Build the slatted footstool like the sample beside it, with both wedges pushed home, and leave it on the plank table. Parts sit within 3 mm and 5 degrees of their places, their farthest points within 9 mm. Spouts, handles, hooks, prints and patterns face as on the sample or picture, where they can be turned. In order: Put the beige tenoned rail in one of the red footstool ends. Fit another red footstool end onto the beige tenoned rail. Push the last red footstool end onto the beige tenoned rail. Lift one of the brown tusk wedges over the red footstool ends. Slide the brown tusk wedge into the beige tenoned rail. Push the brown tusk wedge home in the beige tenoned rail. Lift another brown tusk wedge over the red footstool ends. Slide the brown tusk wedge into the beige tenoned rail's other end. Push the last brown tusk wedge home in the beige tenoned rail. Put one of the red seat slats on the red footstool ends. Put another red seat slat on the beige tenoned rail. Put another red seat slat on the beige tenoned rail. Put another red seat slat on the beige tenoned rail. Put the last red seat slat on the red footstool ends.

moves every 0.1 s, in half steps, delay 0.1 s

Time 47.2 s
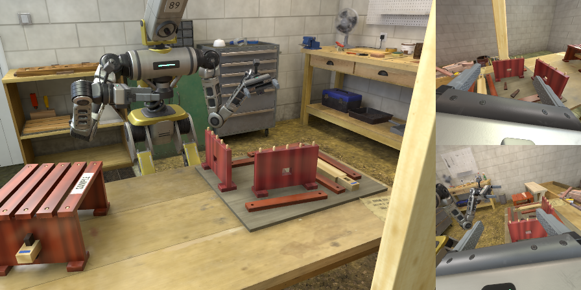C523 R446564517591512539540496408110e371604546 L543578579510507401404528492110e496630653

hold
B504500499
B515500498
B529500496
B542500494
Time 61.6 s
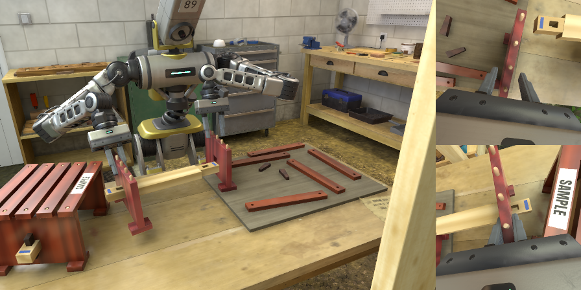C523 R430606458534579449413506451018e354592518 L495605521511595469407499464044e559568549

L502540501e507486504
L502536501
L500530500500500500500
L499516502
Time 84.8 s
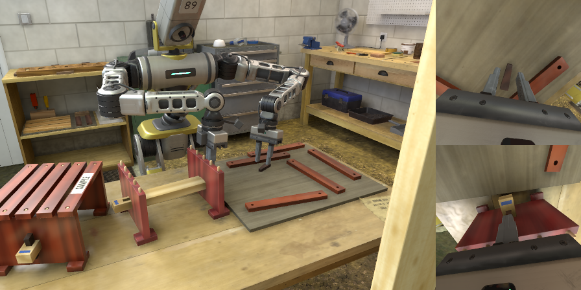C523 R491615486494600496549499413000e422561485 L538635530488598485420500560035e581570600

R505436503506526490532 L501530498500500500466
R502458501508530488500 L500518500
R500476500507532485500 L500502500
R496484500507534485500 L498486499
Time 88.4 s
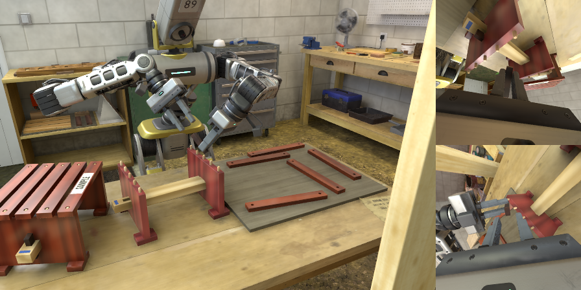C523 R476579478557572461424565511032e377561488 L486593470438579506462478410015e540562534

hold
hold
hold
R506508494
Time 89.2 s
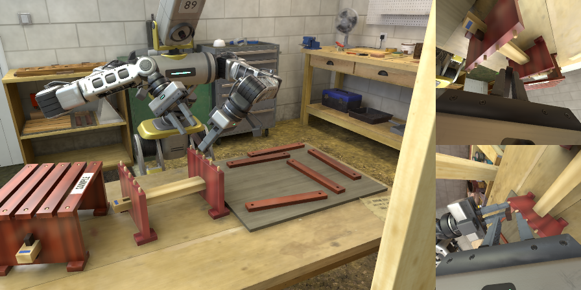C523 R478581475556572460426566515032e378562488 L486593470438578507462478410015e540562534

R520524487
R516520489
R513518491
R507510493
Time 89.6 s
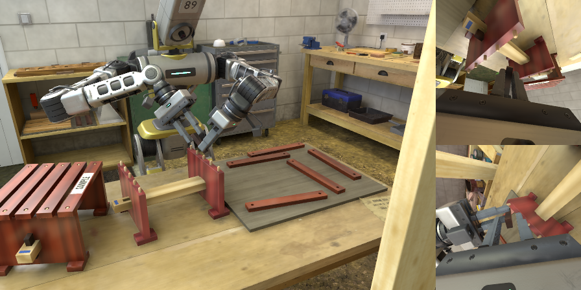C523 R482586472556573461426565515032e381565487 L486593470438578507462478410015e540562534

R504504498
hold
R499500502500500500468
hold
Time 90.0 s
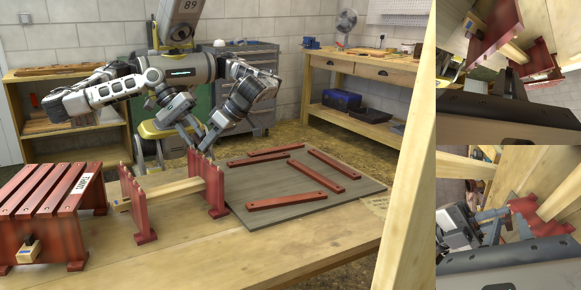C523 R483588472556573461426565515032e382566487 L486593470438578507462478410015e540562534

hold
hold
L500500500501500498520
hold
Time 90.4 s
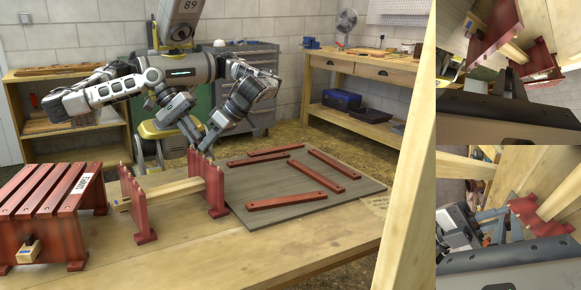C523 R483587472556573461426566515011e382566487 L486593470438578507462478410015e540562534

hold
hold
L503498499
L515494495
L531492496498500499500
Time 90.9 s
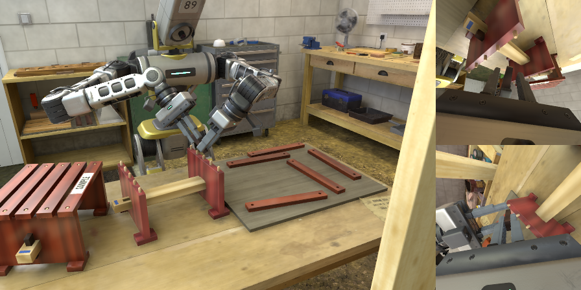C523 R483587472556573461426565515011e382566487 L487593469439579507462478410035e540561534

L557500508494504491500
R498500499 L579510522489508484512
R491500496503504502500 L587522535484510478500
R478500490509510504500 L586530543482512472500
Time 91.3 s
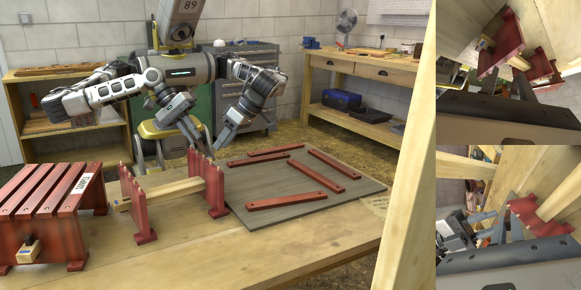C523 R482587472556573461426565515011e382566487 L501594472446584504457476413047e546560537

R460502481516516508500 L583536548481512471500
R444504476520520510500 L583536548481512471500
R438502474520522513500 L583536548481514471500
R436502473522522514500e478480508 L584532547481514471500
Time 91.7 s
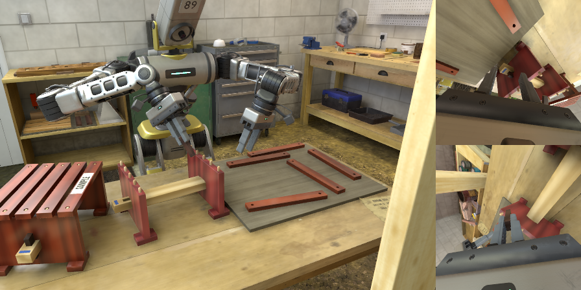C523 R472588468547581464425558532011e378564488 L519601483466594495443475421047e562562550

R436504473525522513500 L584532547482512472500
R435504475525524513500 L584532547482512472500
R435504475523524512500 L583534548481512471500
R436502473523524512500 L584532547481512471500
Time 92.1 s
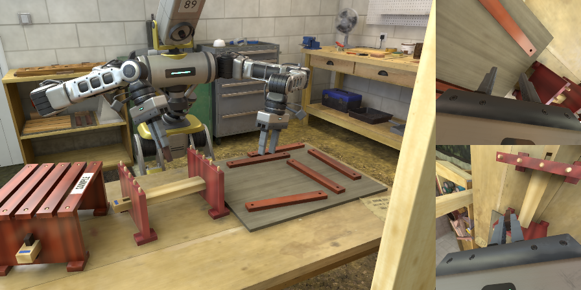C523 R458589462532591473427542554011e374561490 L538609493486597483431478431047e573562566

R435502475522524514500 L584532547482512472500
R437502476522522514500 L584532547482512472500
R437502476523522512500 L582528546481512471500
R437504476523524512500 L582528546481512471500
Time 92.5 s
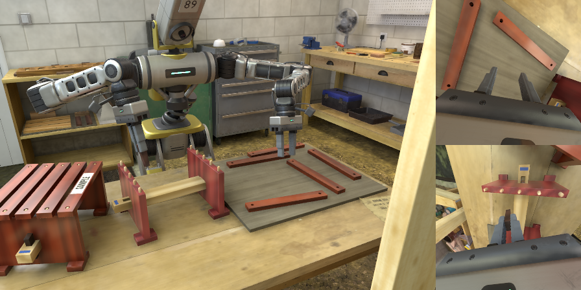C523 R444589456519597485435524572011e371559491 L556615503505595469421485441047e580563585

R439512477522524514500 L582530546481512471500
R445526479522522514500 L580530546481512471500
R461546487518516509500 L573532542484510473500
R478562493512512508500 L564536537486510477500
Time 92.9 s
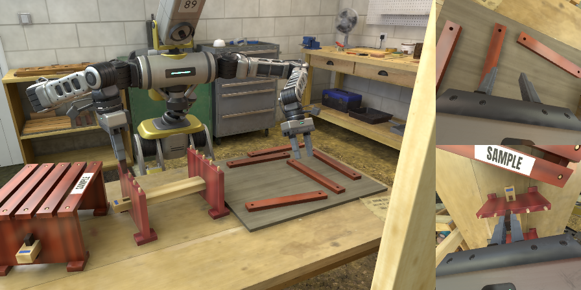C523 R432593452509600499448505585011e370559492 L574622514521586454413495450047e582563605

R494566498 L543536523490506486500
R506560502 L520532513494502494500
R508550503 L507518504
R505536503
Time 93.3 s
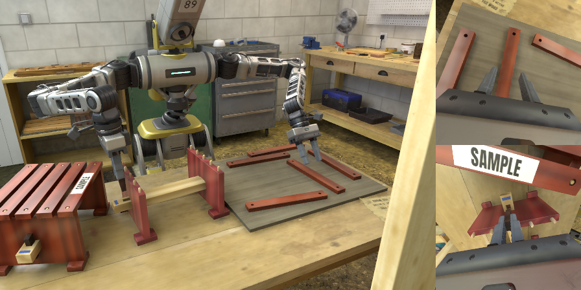C523 R431607451506600502451501587011e370564492 L582629518527581448411500454047e581563614

R503518502
hold
hold
R502510497503500499500
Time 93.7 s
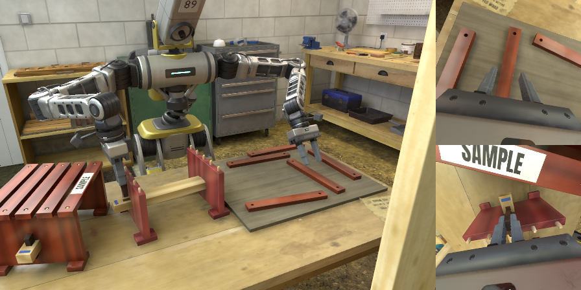C523 R431610452506600502451501587011e370565492 L582629518527581448411500454047e581563614

R503518495506500499500
R502518497
R501510498
R499506502
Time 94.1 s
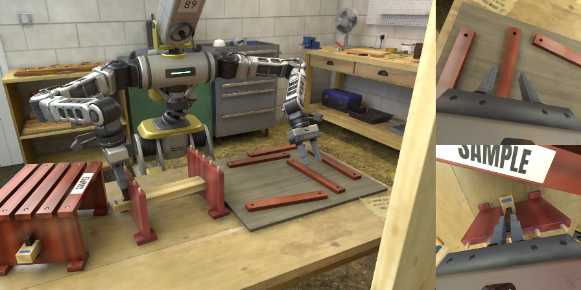C523 R432613451507600505451499587011e371566492 L582629518527581448411500454047e581563614

R497506505
R496506507
R495508508
R496512507
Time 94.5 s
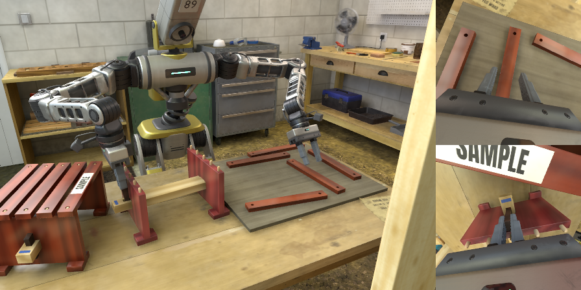C523 R431613452507600503451501587011e370566492 L582629518527581448411500454047e581563614

R498516503
R500522500
R501530498
R501538498
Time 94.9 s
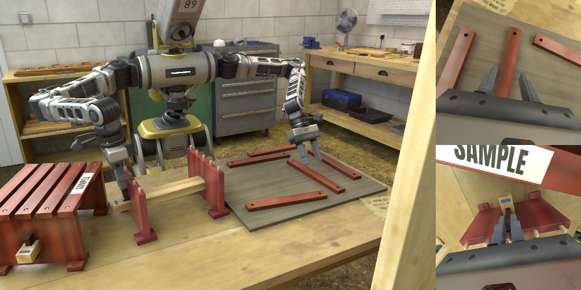C523 R431614452508600504451500587011e370567493 L582629518527581448411500454047e581563614

R500542500
R500538500
hold
hold
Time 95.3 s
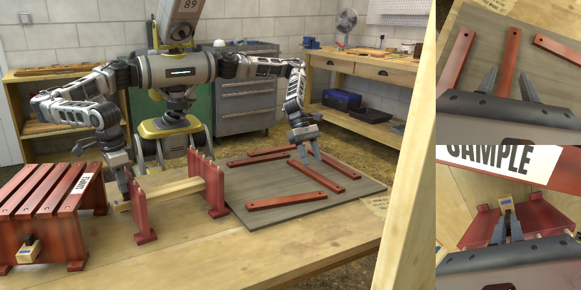C523 R432616452507600504451500587011e370568492 L582629518527581448411500454047e581563614

hold
R500518500
R500512500
R500506500
R498500499499500502511
hold
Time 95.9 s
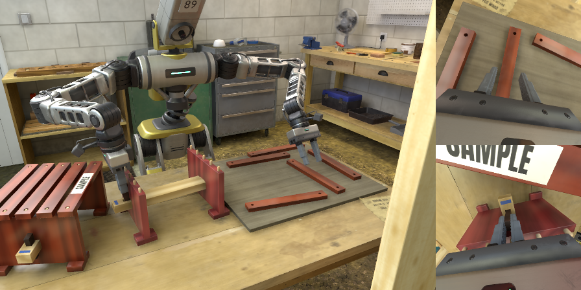C523 R432616452507600505451499587011e371568492 L582629518527581448411500454047e581563614

hold
hold
hold
hold
R500498500e497494501
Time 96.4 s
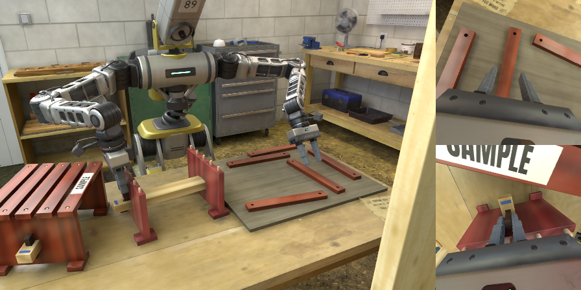C523 R431616452507600505451499587022e370568492 L582629518527581448411500454047e581563614

R502486501e498488499
R500474500
R498470499
R498472499
